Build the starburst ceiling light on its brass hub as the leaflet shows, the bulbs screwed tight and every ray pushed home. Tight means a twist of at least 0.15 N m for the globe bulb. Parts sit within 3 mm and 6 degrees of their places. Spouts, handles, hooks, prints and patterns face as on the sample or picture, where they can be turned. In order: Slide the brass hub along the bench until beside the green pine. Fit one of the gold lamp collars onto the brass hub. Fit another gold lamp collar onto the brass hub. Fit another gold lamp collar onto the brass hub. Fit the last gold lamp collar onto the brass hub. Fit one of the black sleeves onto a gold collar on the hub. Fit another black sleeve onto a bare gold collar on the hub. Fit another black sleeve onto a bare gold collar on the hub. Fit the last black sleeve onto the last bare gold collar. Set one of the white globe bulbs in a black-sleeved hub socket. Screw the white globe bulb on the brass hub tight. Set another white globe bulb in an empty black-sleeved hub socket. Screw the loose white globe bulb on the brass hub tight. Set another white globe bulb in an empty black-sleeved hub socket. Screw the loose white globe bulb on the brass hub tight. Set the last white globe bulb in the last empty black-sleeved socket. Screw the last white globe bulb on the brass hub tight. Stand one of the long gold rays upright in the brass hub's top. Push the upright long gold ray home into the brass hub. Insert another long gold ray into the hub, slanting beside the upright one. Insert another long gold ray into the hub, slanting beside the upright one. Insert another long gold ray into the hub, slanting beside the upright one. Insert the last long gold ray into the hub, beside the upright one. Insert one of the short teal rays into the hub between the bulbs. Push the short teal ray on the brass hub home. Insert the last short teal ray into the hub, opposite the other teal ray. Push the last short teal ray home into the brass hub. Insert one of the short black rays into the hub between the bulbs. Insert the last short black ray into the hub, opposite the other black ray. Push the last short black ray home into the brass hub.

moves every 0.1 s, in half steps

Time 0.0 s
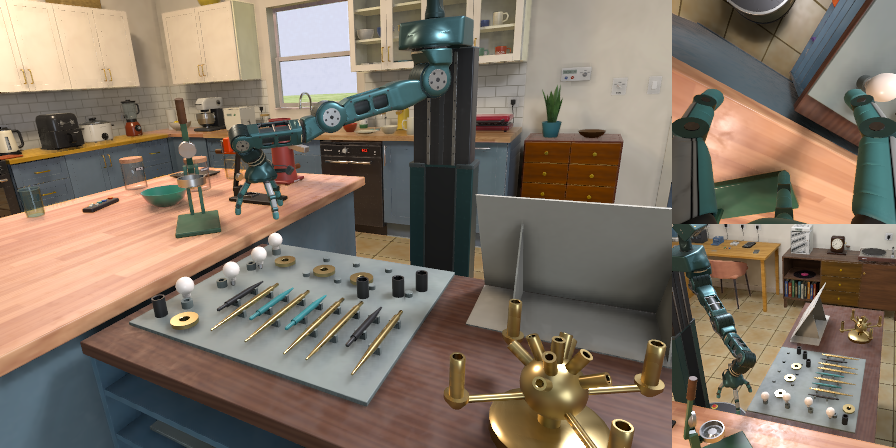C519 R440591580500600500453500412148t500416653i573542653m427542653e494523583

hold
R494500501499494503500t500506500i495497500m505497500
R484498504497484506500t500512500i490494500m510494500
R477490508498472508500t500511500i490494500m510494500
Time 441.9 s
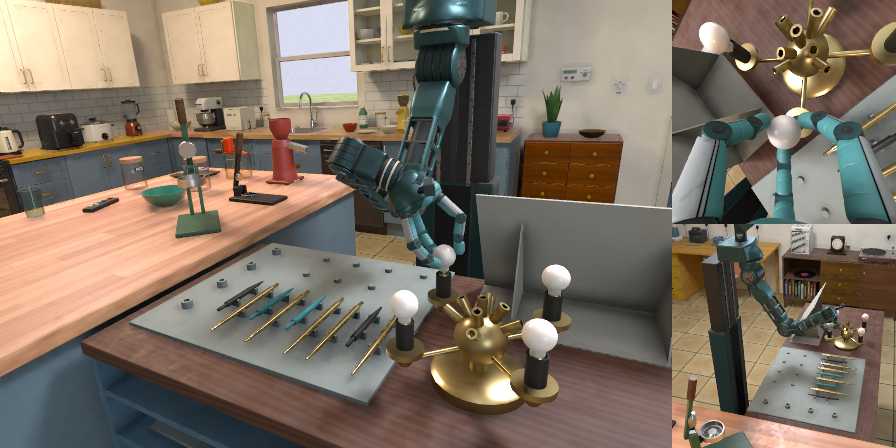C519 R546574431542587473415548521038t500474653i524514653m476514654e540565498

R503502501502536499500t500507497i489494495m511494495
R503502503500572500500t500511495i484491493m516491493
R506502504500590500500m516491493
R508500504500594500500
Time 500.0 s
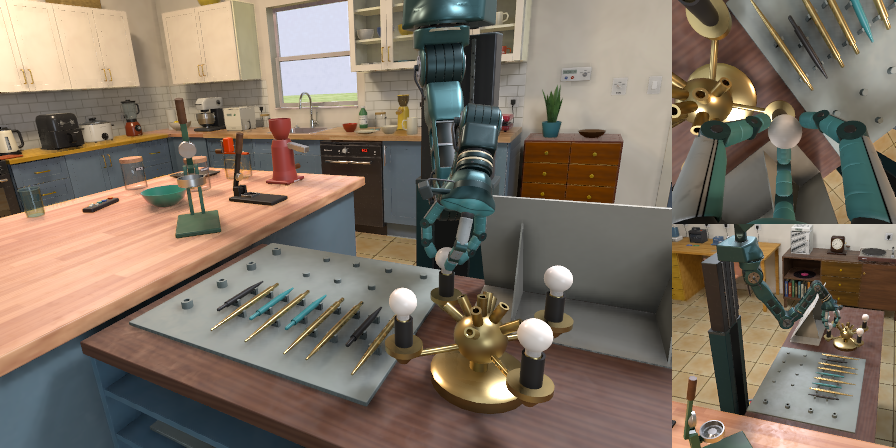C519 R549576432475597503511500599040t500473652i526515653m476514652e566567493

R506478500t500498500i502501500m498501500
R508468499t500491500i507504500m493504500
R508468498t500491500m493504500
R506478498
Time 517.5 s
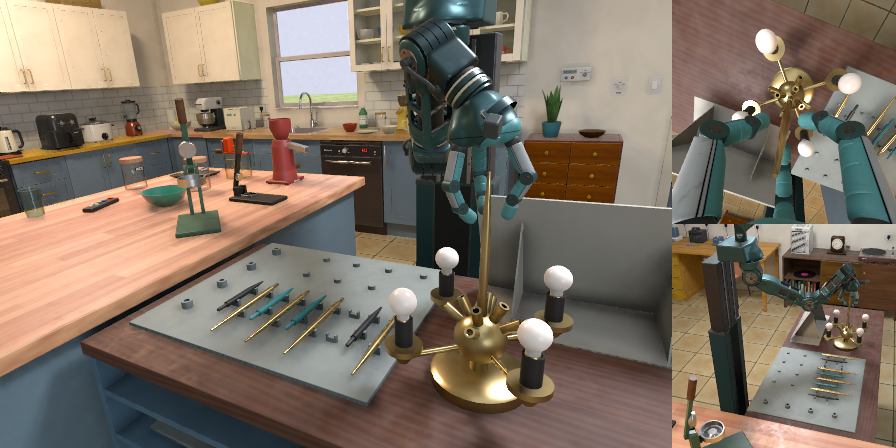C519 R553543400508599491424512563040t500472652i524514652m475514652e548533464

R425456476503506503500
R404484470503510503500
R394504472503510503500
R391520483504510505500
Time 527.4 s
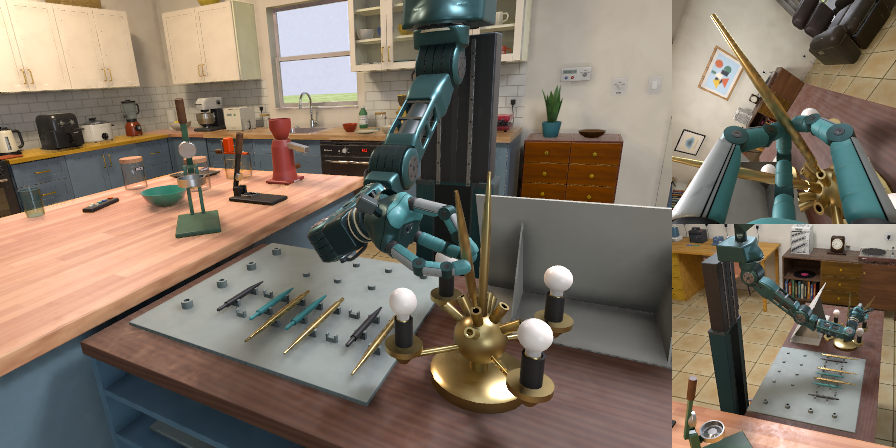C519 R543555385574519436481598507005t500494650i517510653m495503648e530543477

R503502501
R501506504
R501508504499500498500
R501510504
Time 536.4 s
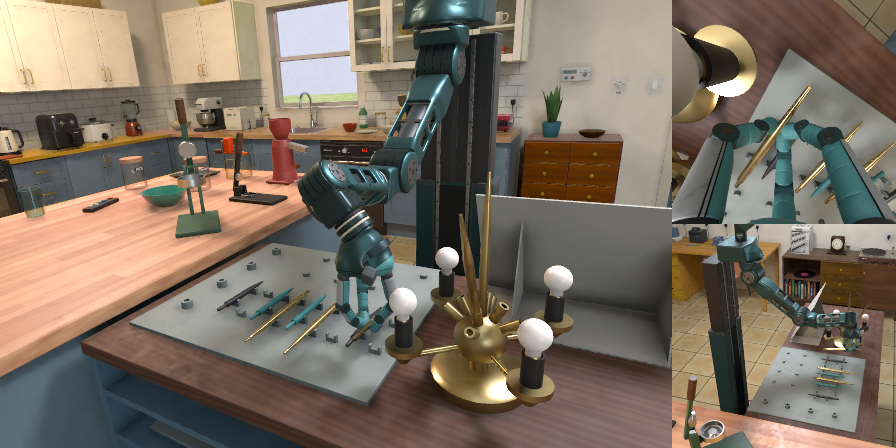C519 R510594412496600493411500546003t500483652i504502648m494503652e530545479

R531428498476488523500
R534428501474488523500
R537426505472488524500
R536422507470488524500
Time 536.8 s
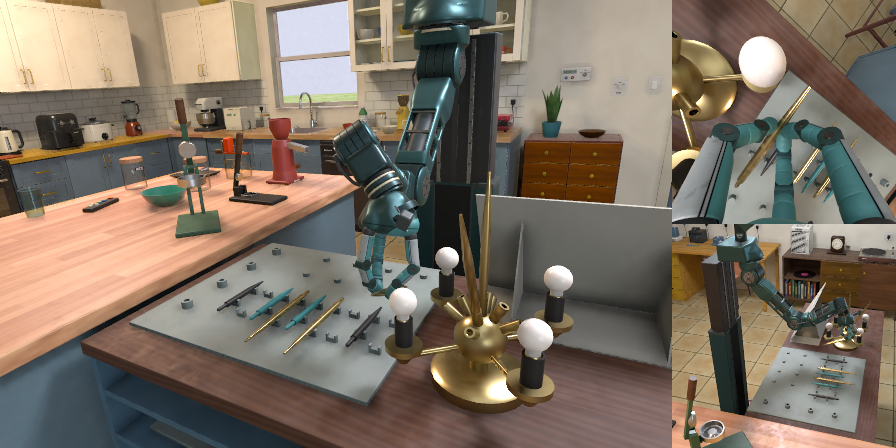C519 R517578412480594472408492539003t500483652i504502648m494503652e538555485

R537420505470488523500
R534418500471488522500
R531414492471486522500
R527412487472486524500
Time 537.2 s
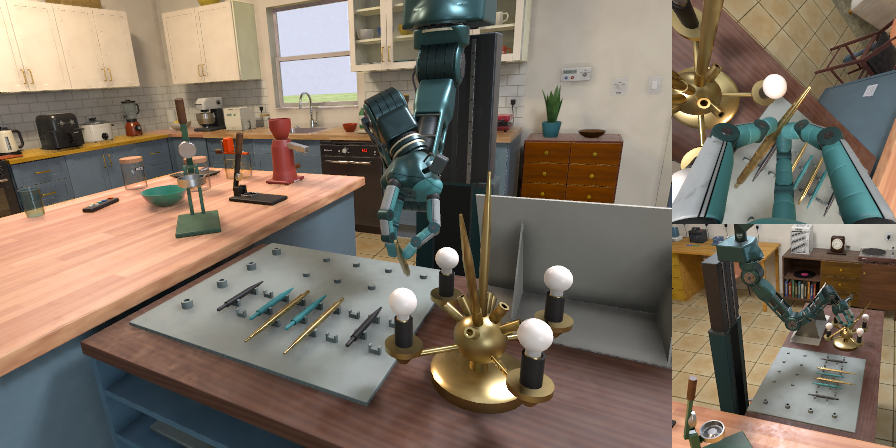C519 R523560411469581450407485532003t500483652i504502648m494503652e543559487

R524410477475486525500
R523408467475486525500
R524408458477486526500
R528408451481486525500
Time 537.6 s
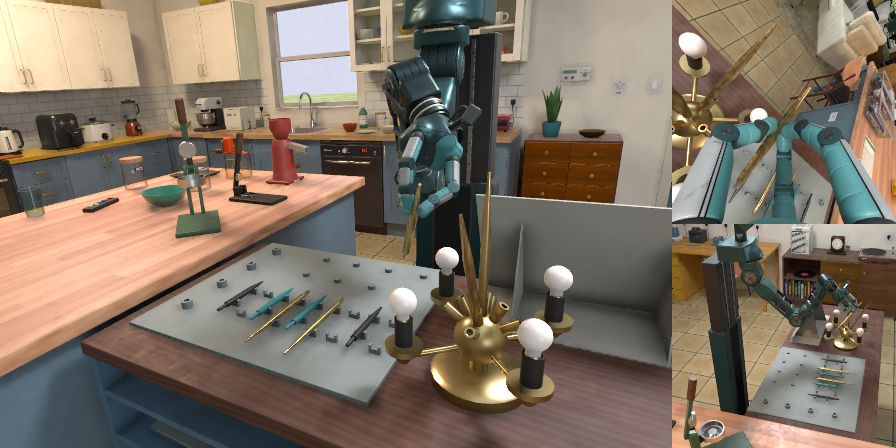C519 R528540404461564434408472527003t500483652i504502648m494503652e546555481

R534410443484486522500
R539416439488486521500
R547422438493486517500
R556426440496486514500
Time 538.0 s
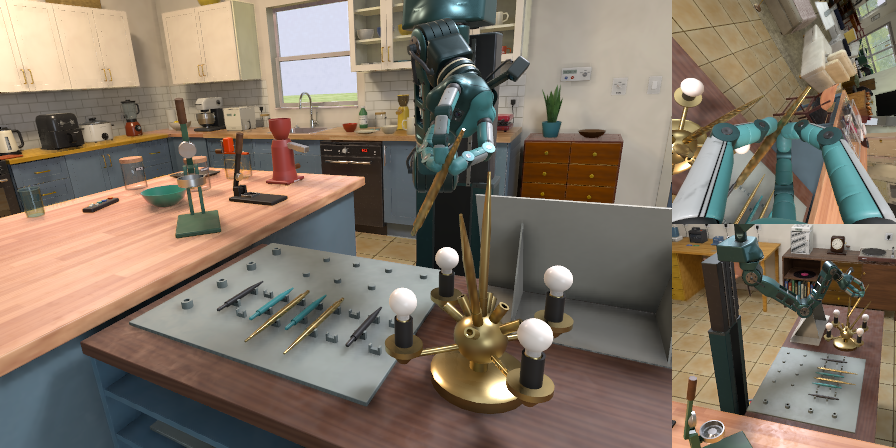C519 R537522390461554425410461520003t500483652i504502648m494503652e550544470

R567432440498484513500
R577440445498484513500
R586450453498484513500
R595462463497484516500
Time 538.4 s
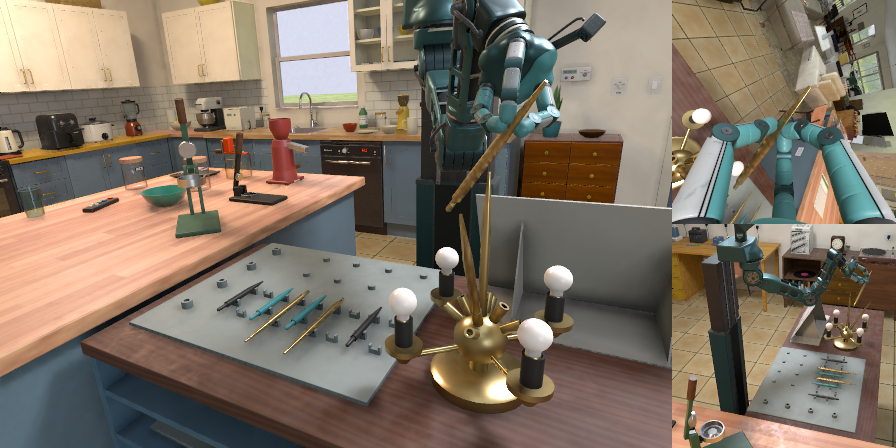C519 R551511380464550421412454511003t500483652i504502648m494503652e560532460

R604482477492484515500
R607504492488486514500
R600536509483488512500
R585560521478492509500
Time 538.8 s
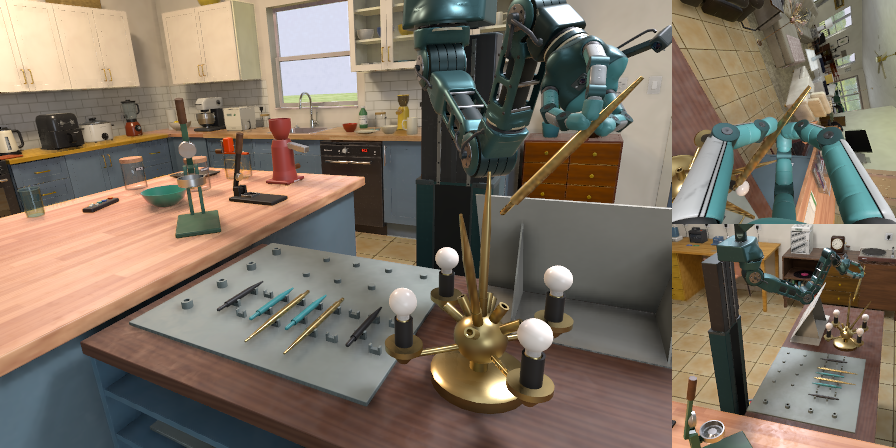C519 R576514378468538413417445507003t500483652i504502648m494503652e574535463

R553584527475498500500
R523598530475502489500
R493600532480504483500
R478590528485506486500
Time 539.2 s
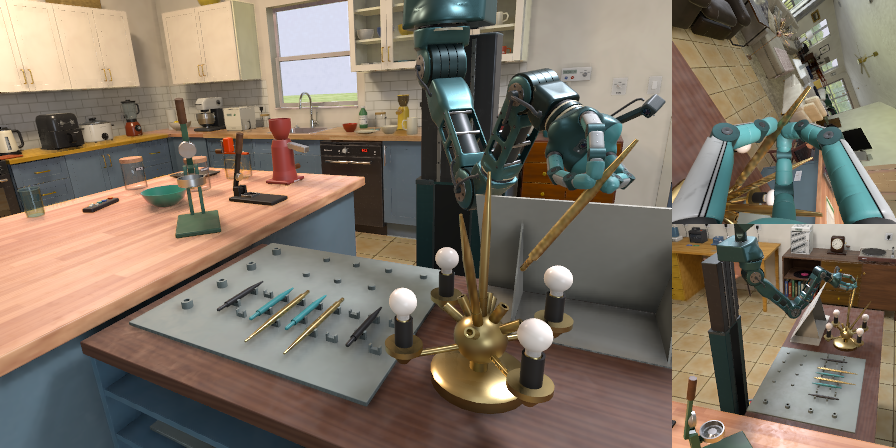C519 R579533384468526409413453517003t500483652i504502648m494503652e576557480

R473570521491504490500
R481550513
R489526506
R496510501
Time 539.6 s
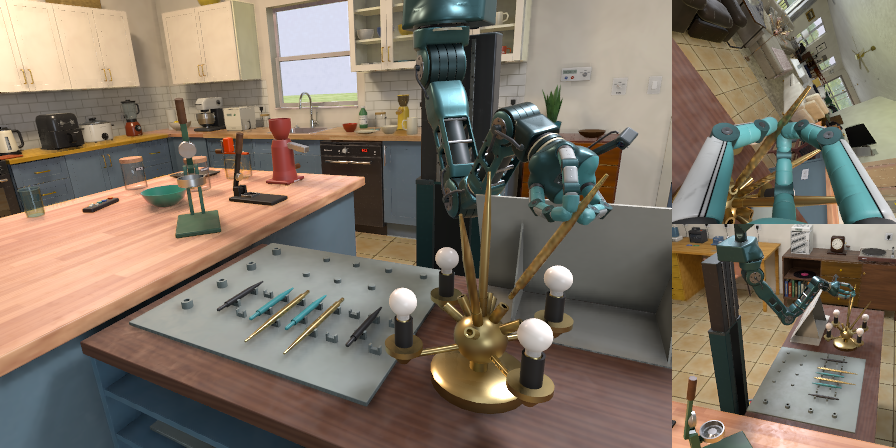C519 R576542386468524408412456519003t500483652i504502648m494503652e573565490

hold
hold
R499502503
R497508505498500501500
R496512506
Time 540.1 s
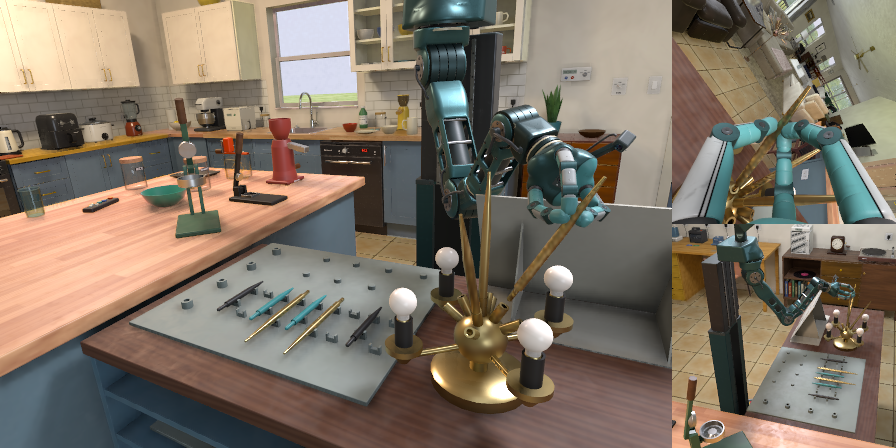C519 R576543387468523408412456519003t500483652i504502648m494503652e573566491

R496512506496498501500
R495508504
R495508504
R496508501
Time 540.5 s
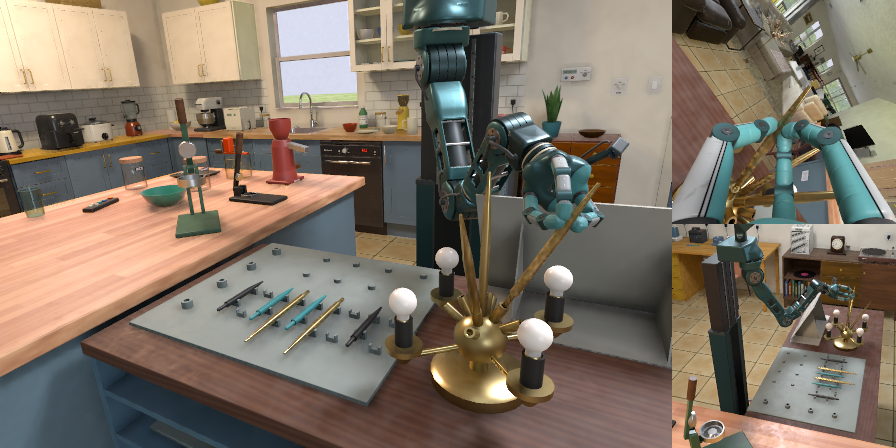C519 R575545388469522408412456519003t500483652i504502648m494503652e572568494

R496508501
R496508501502500499500
R497510503
R496508501
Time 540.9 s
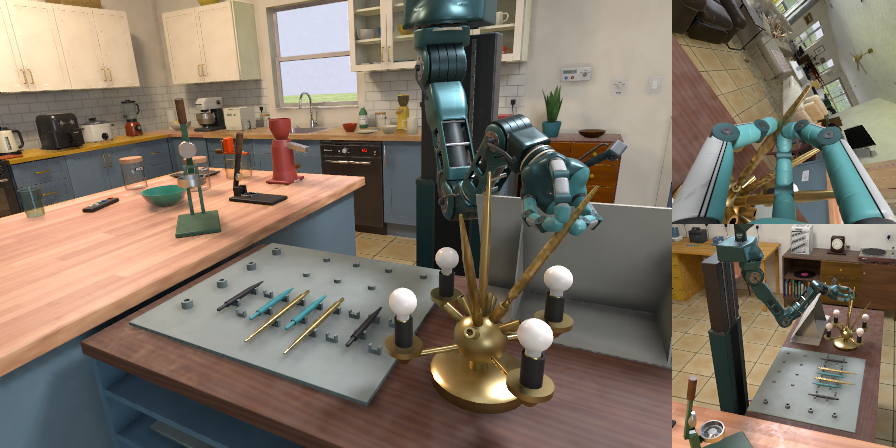C519 R574546388469522407412456519003t500483652i504503648m494503652e571568495

hold
hold
R496508501
R494512502
R492516502
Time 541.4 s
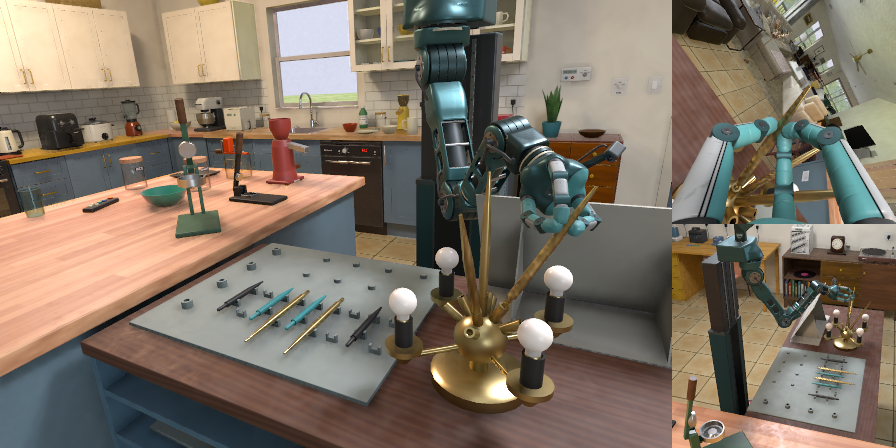C519 R574546388469521407412456519003t500483652i504503648m494503652e571568495

R491520505
R489524506504502501500
R487526504
R487528504
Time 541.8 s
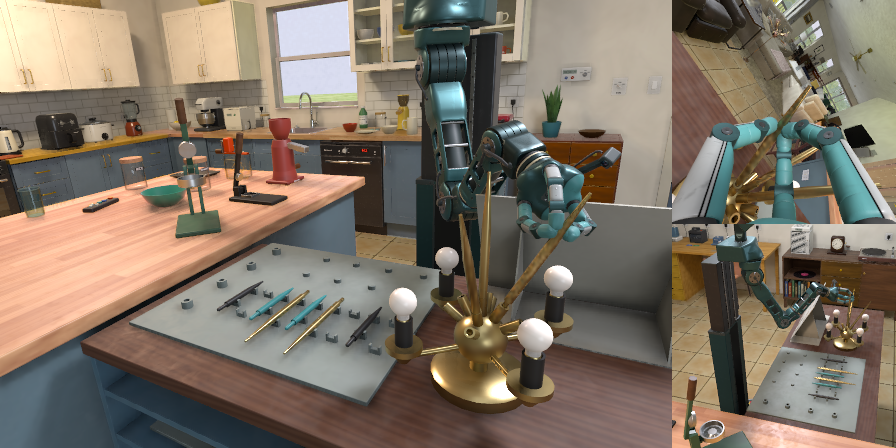C519 R573549389469521408413456519003t500483652i504503648m494503652e571569497

R489526504
R489524504
R490522503
R492520502
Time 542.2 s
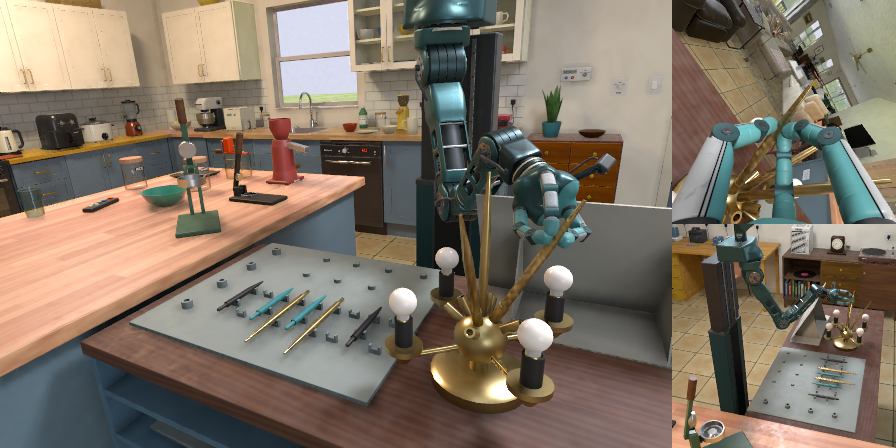C519 R572551389469521407413456520003t500482652i504503648m494503652e570570499

hold
hold
R490520503506502500500
R489524504
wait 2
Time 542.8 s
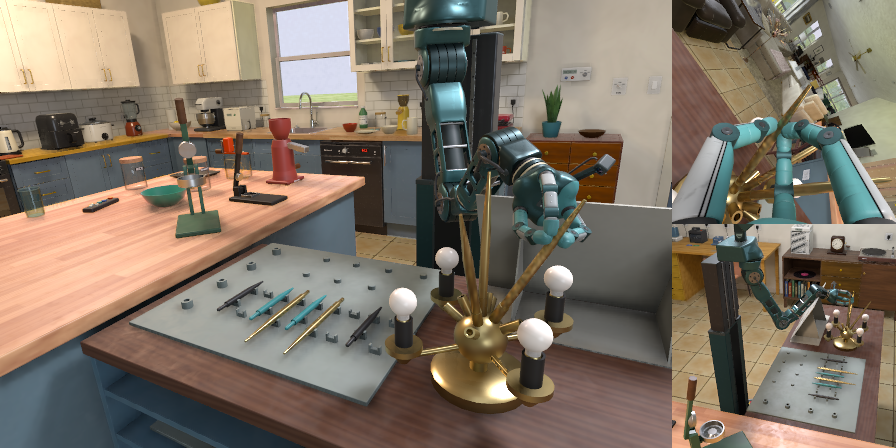C519 R572551389469521407413456520003t500482652i504503648m495503652e570570499

R488528502508502499500
R486530502
R484532503
R484534503
hold
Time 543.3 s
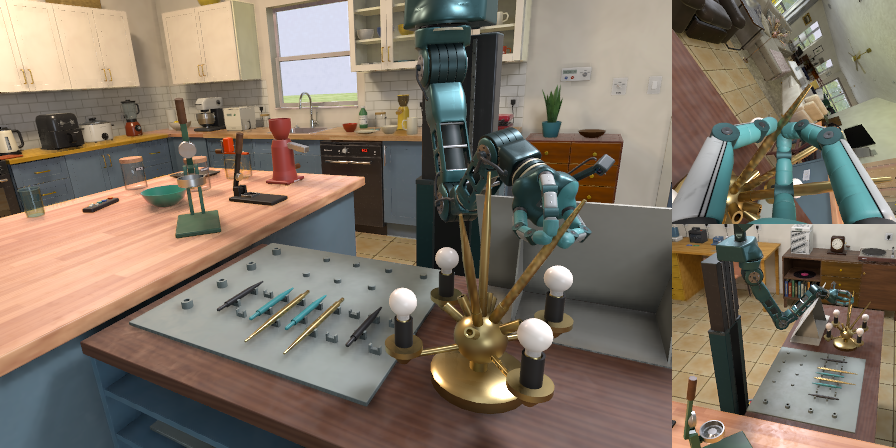C519 R572551390469521407412456520003t500482652i504503648m495503651e570570499

hold
R492518501506502500500t500530481i473484475m532481468
R500504500502500499500t500517491i488493490m516491485
R500502500t500500499i508505502m494504498
R500502500t500494501i516509505m485508501
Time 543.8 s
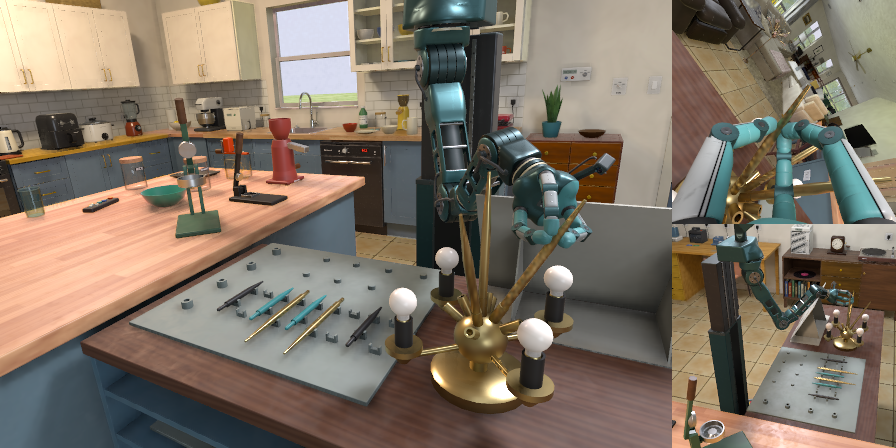C519 R572551389469521407412456520004t500482652i505503648m494504651e570571499

R501502502t500494500i516509505m484509502
Rt500495500i512507503m487508502
R504500501t500498500i505503501m496503501
R503498503t500501500i501501500
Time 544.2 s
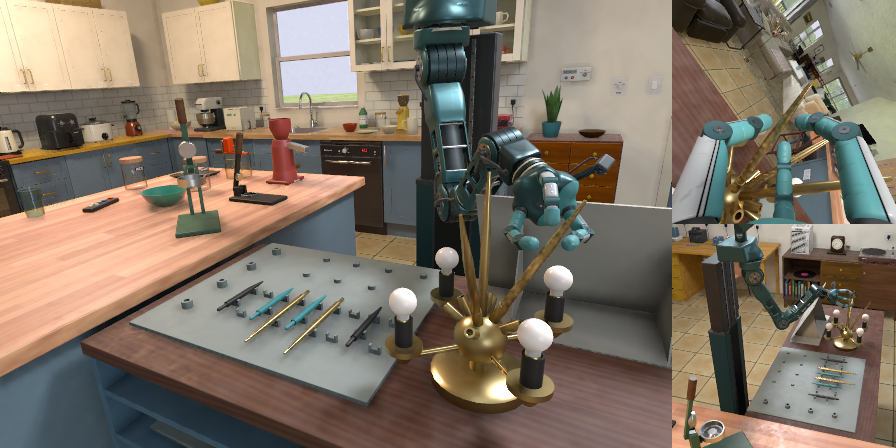C519 R572551390469521407412456520034t500475652i521512652m478513652e570570499

R506494513t500501500m502499500
R511486526
R507480548502504499500
R494476565508508498500
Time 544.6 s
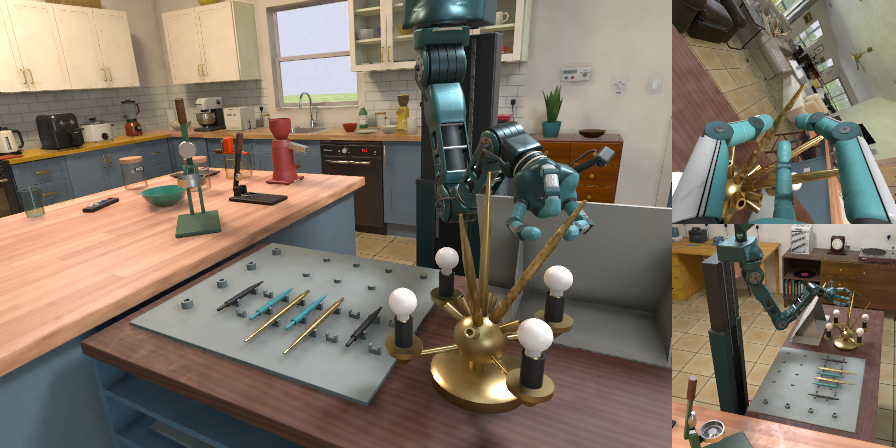C519 R574548395468522408412456520032t500476652i521512652m479512652e571571501

R465486573518514496500
R434502570525520494500
R418518558531522492500
R418528546532524489500
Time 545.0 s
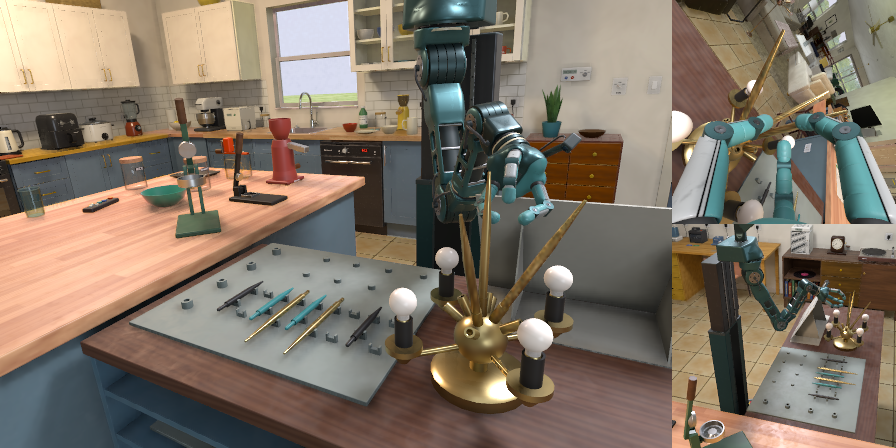C519 R563548410459537417413456523032t500476652i521512652m479512652e569572502

R421534534532524489500
R425540527532524489500
R425548520532526488500
R421554515530526488500
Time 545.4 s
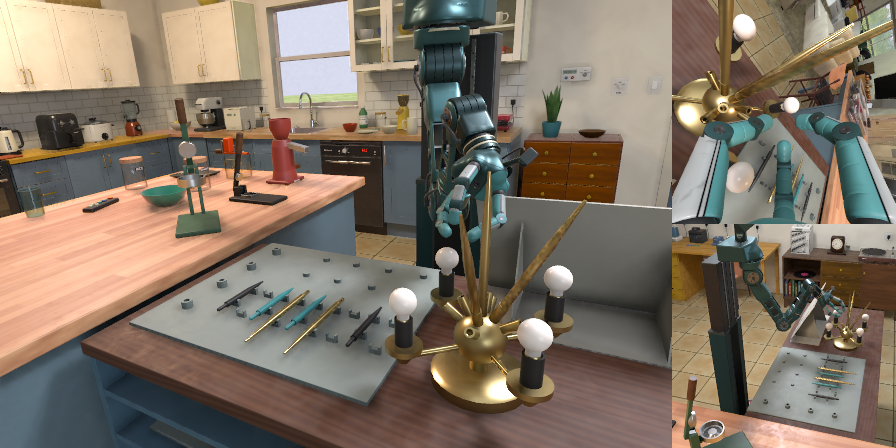C519 R546557417450558436414457529032t500476652i521512652m479512652e563569497

R418560514529524486500
R416562513529524484500
R419560516529526484500
R422560519527526487500
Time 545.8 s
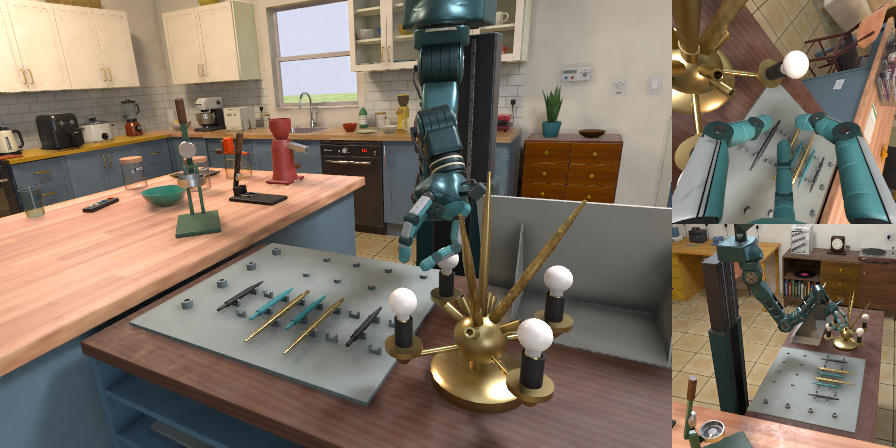C519 R529571420448575460415460535032t500476652i521512652m479512652e556567495

R425558520527524487500
R425558522529524486500
R423560523527524487500
R421564524527524485500
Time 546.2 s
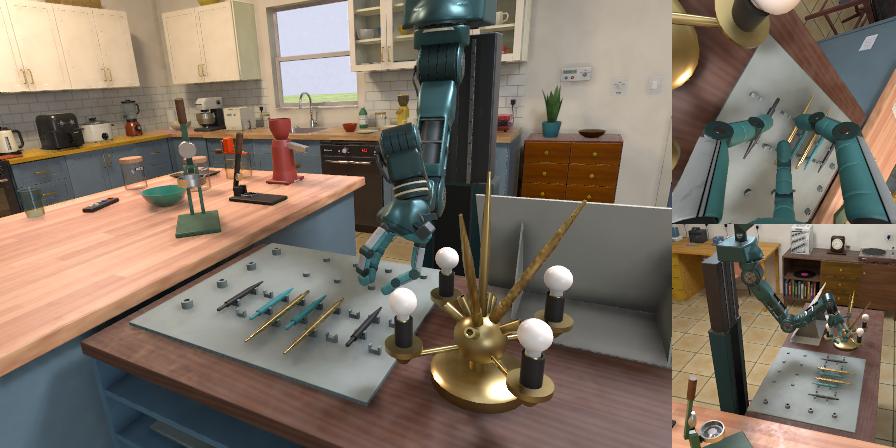C519 R513584426451586486418460542032t500476652i521512652m479512652e548564492

R423562527527524485500
R426554531529524484500
R430542538530520482500
R438528541530516482500
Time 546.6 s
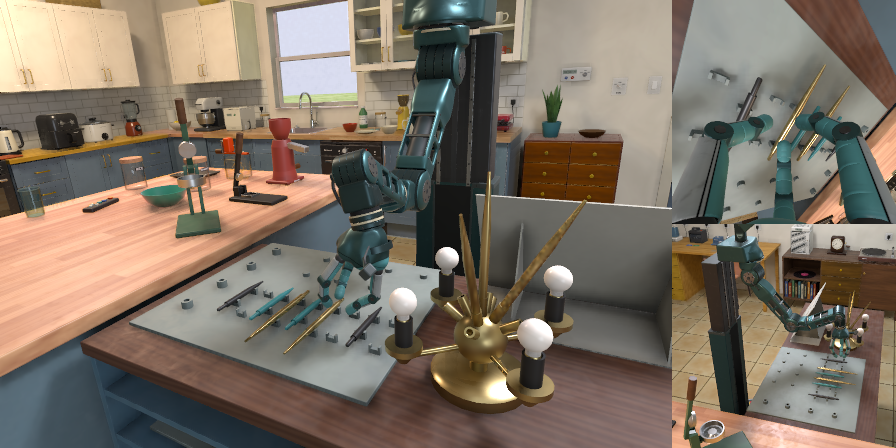C519 R497596433461591512421460547032t500476652i521512652m479512652e538557488

R445518545530512482500
R455516544526510483500
R471524533519506487500
R485532520512502492500
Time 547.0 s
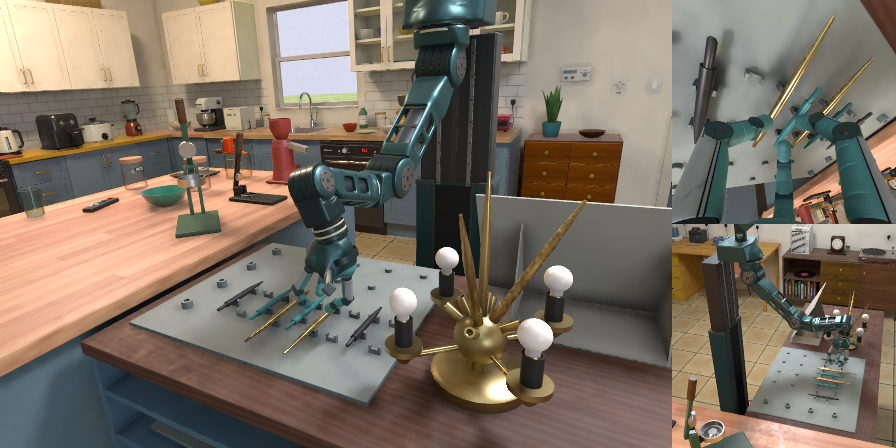C519 R488600442474591532420461546032t500476652i521512652m479512652e528549484

R494522508
hold
hold
hold
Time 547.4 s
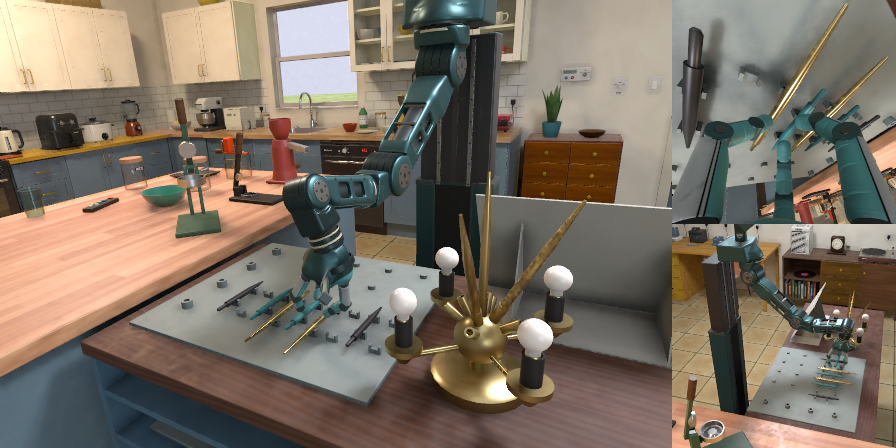C519 R487603443475591534419461545032t500476652i521512652m479512652e527548484

R502508499
R502516499
R503524501
R501526502
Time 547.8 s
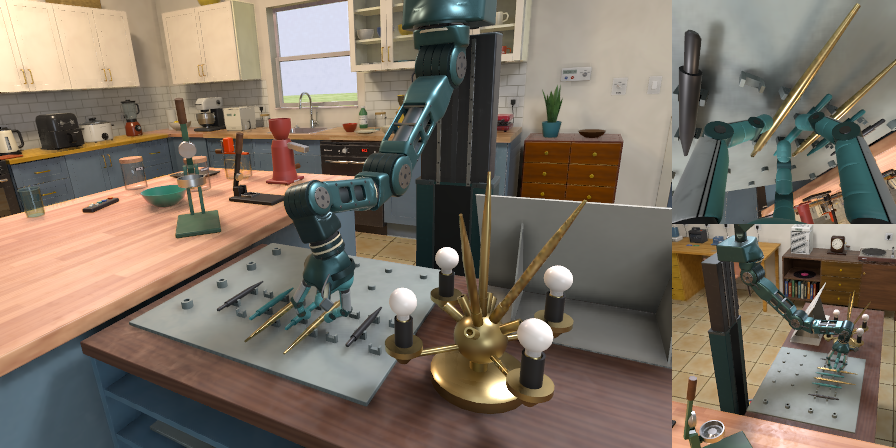C519 R487606443475591534419461545032t500476652i521512652m479512652e527548484

R501522502
R500516500
R500510500
hold
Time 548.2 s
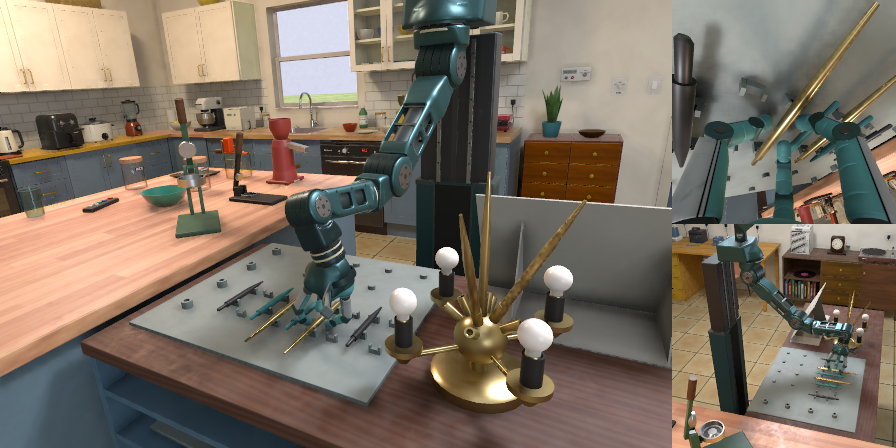C519 R487610444475591534419461545032t500476652i521512652m479512652e527548484

hold
Rt500502500i498499500m502499500
Rt500504500i496498500m504498500
Rt500504500i496498500m504498500
Rt500504500i496498500m504498500
R498500501t500504500i496498500m504498500
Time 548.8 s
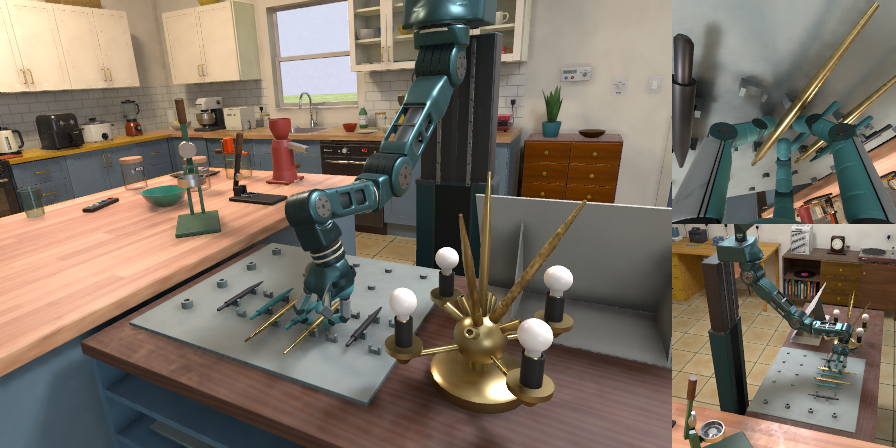C519 R487610444475591534419461545023t500480652i517510652m483510652e527548485

Rt500499500i496498500m504498500
R496498501t500499500i496497500m504498500
Ri495497500m505497500
Ri495497500m505497500
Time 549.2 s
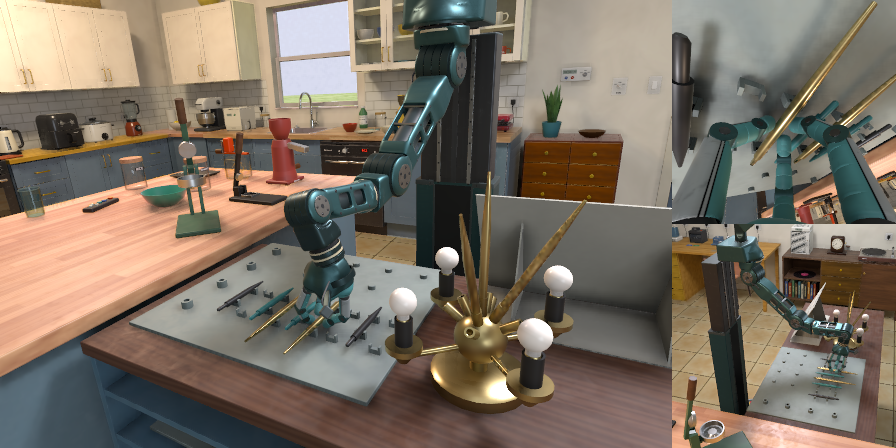C519 R487610444475591534419461545017t500479653i513507653m488507653e527548484

R498500501i495497500m505497500
R498500501500498500500t500507497i492496495m508496495
Rt500521490i478487484m522487484
R501490502t500532481i468481470m532481470
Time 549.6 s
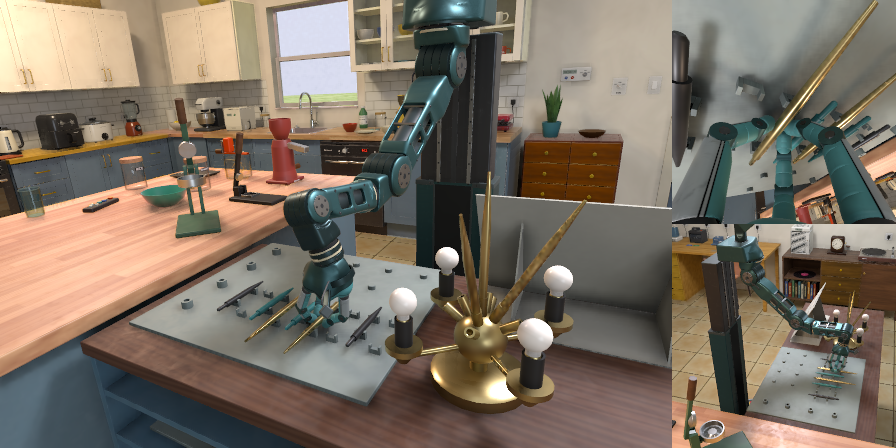C519 R487609444475591534419461544008t500479653i507504651m493504650e527548484

R501478502500502500500t500535477i467481468m532481469
R500470500t500535476i468481469
R500468500i469481470m530481471
R500478500t500534478i469481470m530481471
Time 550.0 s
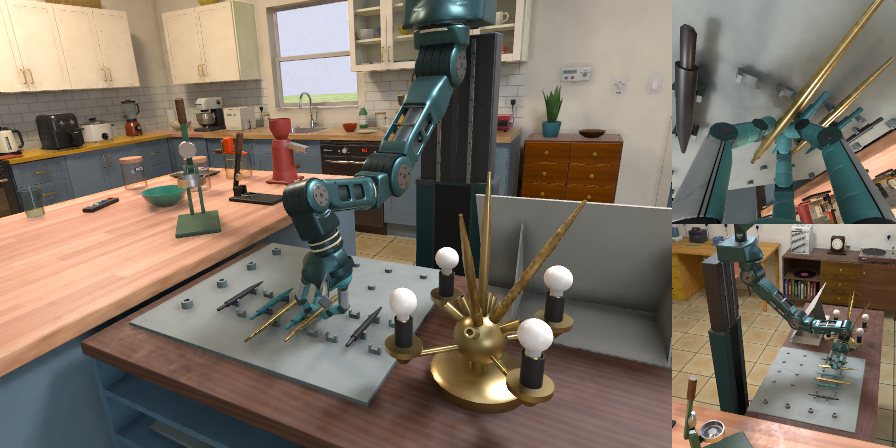C519 R487604444475591534419462545005t500481652i506503650m495503649e527548485

Ri470481470m530481471
Ri470481471m530481471
Ri470480470m530481471
R501496497i470480471m529481472
R501482489496500501500i470480471m529480472
